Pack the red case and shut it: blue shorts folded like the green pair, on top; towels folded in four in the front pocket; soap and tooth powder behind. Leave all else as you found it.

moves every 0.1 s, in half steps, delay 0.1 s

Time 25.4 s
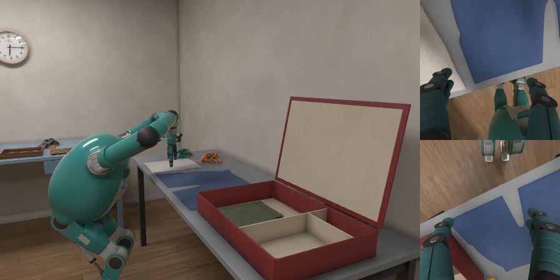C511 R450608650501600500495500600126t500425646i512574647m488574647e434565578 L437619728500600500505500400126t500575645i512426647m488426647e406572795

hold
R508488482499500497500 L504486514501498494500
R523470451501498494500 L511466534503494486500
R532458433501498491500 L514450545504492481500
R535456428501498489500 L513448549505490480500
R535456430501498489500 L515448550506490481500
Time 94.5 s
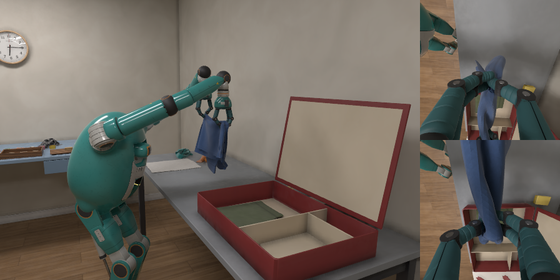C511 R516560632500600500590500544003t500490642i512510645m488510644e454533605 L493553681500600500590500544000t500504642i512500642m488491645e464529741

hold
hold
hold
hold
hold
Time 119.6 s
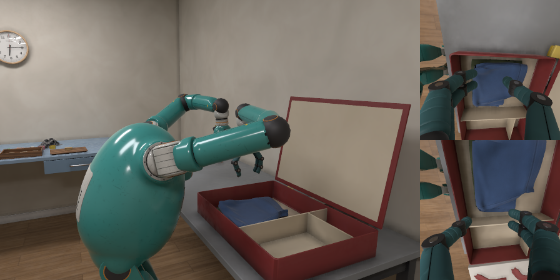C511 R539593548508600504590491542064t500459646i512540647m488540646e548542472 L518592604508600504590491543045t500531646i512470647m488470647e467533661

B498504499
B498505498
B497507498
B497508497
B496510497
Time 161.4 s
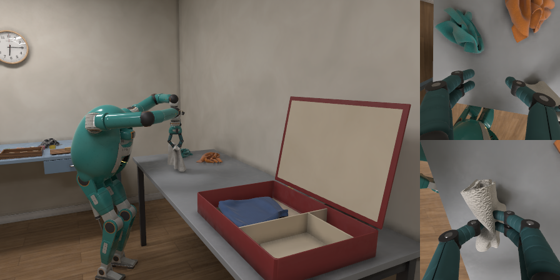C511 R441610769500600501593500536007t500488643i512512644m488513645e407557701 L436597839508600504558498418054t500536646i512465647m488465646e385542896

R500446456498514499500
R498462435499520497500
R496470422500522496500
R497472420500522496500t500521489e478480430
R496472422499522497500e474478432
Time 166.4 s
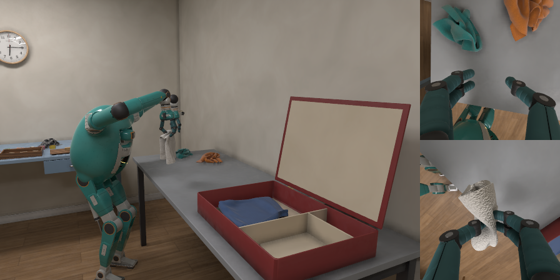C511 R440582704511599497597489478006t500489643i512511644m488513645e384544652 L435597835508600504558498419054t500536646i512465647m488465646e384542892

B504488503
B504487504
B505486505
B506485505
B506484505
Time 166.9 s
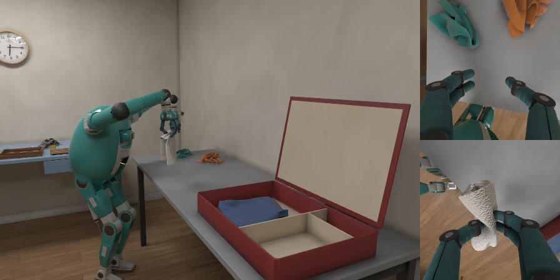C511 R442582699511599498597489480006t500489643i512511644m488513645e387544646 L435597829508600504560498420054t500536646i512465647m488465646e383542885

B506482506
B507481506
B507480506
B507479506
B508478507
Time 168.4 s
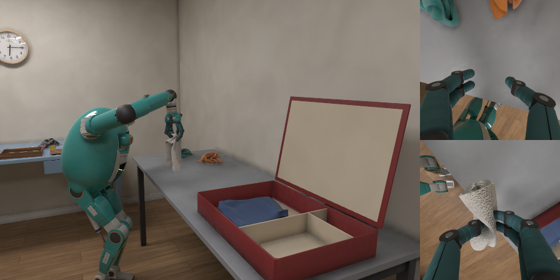C511 R454582667511599499599489488006t500489643i512511644m488513645e404544610 L436597797507600504567498425054t500536646i512465647m488465646e379542848

B512468510
B512467510
B512466511
B512465511
B513465511
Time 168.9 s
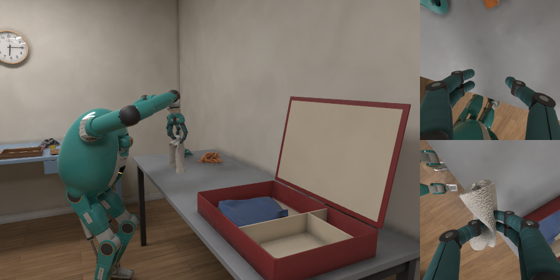C511 R460582654511599499599489492006t500489643i512511645m488513645e413544594 L437597782507600505569498428054t500536646i512465647m488465646e379542831

B513464511
B513464512
B513463512
B514462512
B514462512
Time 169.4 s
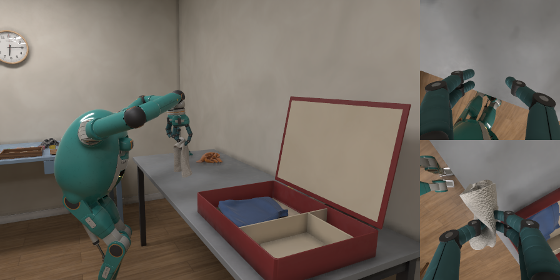C511 R468582639511599499599489496006t500489643i512511645m488513645e423544577 L439597766507600505573498431054t500536646i512465647m488465646e379542813

B514462512
B514461512
B514460512
B514460513
B515460513
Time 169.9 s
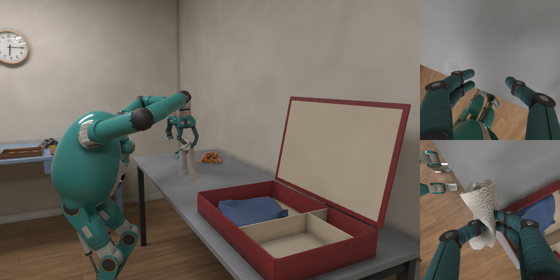C511 R477582623511599500599489501006t500489643i512511645m488512645e435544559 L442597749507600505576498435054t500536646i512465647m488465646e379542793

B515459513
B515459513
B515459513
B515459513
B514459513
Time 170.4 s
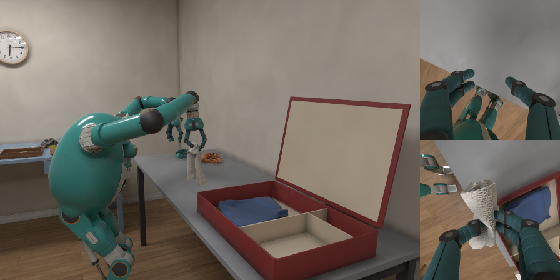C511 R487582607511599501599489505006t500489643i512511645m488512645e448544542 L446597732507600506579498438054t500536646i512465647m488465646e381542772

B515459513
B515458513
B515458513
B515458513
B515459513
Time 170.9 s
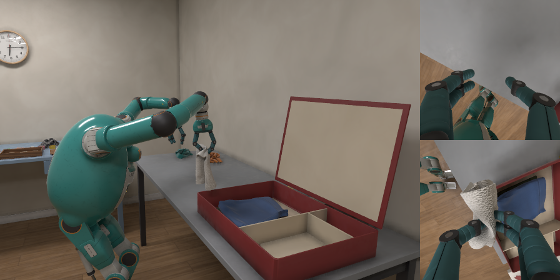C511 R498582591511599501599489510006t500489643i512511645m488512645e462544524 L451597714506600506582498442054t500536646i512465647m488465646e384542751

B515459513
B515459513
B515459513
B515459513
B515459513
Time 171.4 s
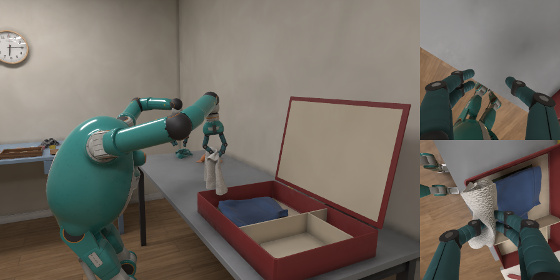C511 R510582577511599502598489515006t500489643i512511645m488512645e478544508 L457597697506600506584498447054t500536646i512465647m488465646e388542730

B515459513
B514459513
B514460513
B514461512
B514461512
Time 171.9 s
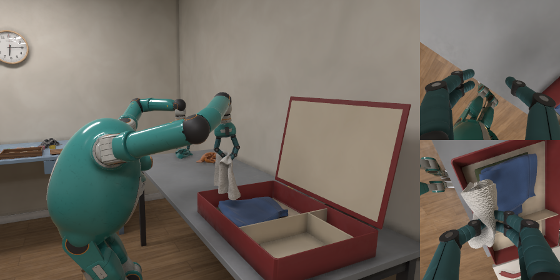C511 R522582563511599502597489520006t500489643i512511645m488512645e493544492 L463597680506600507587498451054t500536646i512465647m488465646e393542710

B514461512
B514462512
B514462512
B514463512
B513463512
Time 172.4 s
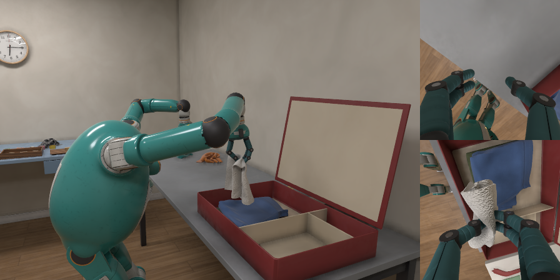C511 R534582550511599503596489524006t500489643i512511645m488512645e508544478 L470597664505600507589498455054t500536646i512465647m488465646e399542692

B513464511
B513465511
B512465511
B512466511
B512467511
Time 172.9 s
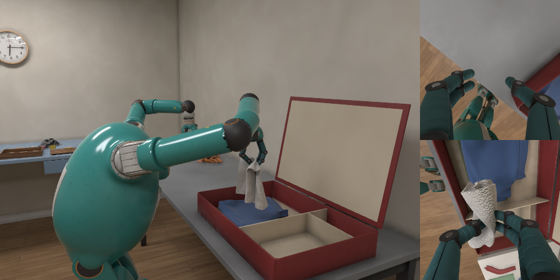C511 R546582539511599503595489528006t500489643i512511645m488512645e523544466 L477597650505600507591498458054t500536646i512465647m488465646e404542675

B512467510
B511468510
B511469510
B511470509
B511471509
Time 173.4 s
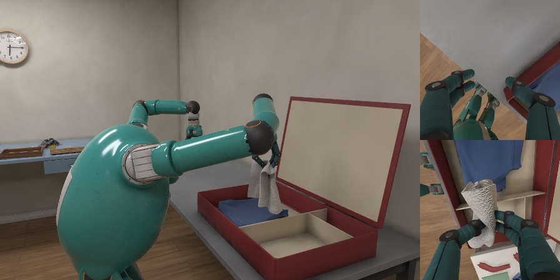C511 R556582529511599504594489532006t500489643i512511645m488512645e537544456 L484597638505600507592498462054t500536646i512465647m488465646e410542660

B510472509
B509473509
B509474508
B509475508
B509475508
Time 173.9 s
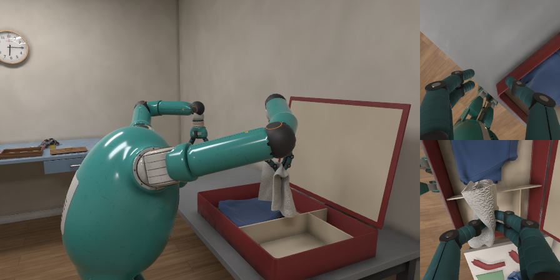C511 R566582522510599504593489535005t500489643i512511645m488512645e548544448 L489597628505600507594498465054t500536646i512465647m488465646e416542647

B509476507
B508478507
B507479507
R499498502 B507480507
B507481506
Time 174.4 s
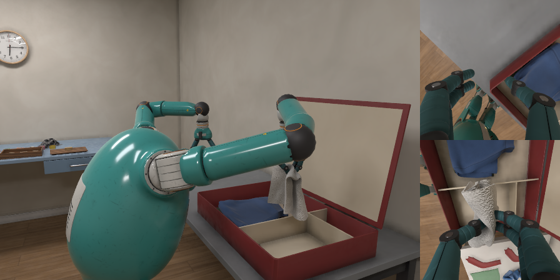C511 R574582516510599504592489537005t500489643i512511645m488512645e558544441 L495597620504600508595498467054t500536646i512465647m488465646e420542637

Rt500520489 B506482505
B506483505
B506484505
B505486505
B504487504
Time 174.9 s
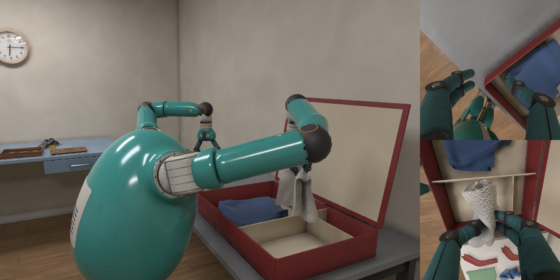C511 R580582511510599504591489539005t500489643i512511645m488512645e566544436 L499597614504600508595498469054t500536646i512465647m488465646e424542629

B504488504
B504489503
B504490503
B503492503
B502493502
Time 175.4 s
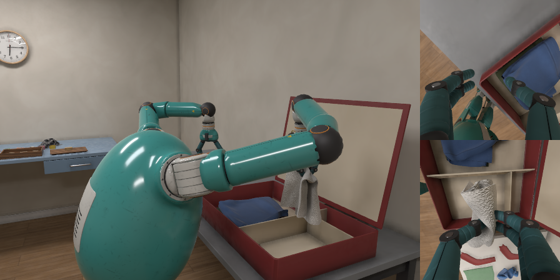C511 R584582508510599505591489540005t500489643i512511645m488512645e571544433 L502597610504600508596498470054t500536646i512465647m488465646e427542625

B502494502
B502495501
B501497501
B501498501
hold
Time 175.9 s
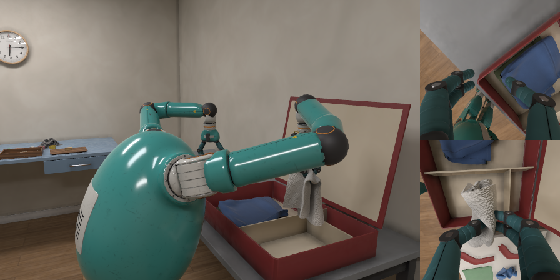C511 R586582507510599505591489541005t500489643i512511645m488512645e573544432 L503597608504600508596498471054t500536646i512465647m488465646e428542623

hold
hold
hold
hold
hold
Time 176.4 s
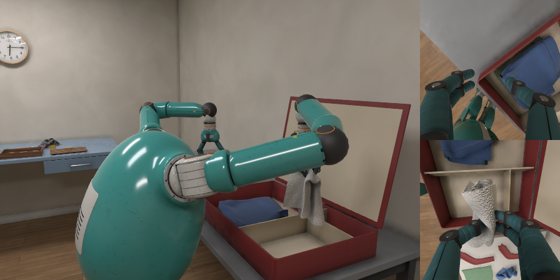C511 R586582507510599505591489541005t500489643i512511645m488512645e573544432 L502597608504600508596498471054t500536646i512465647m488465646e428542623

hold
hold
hold
hold
hold
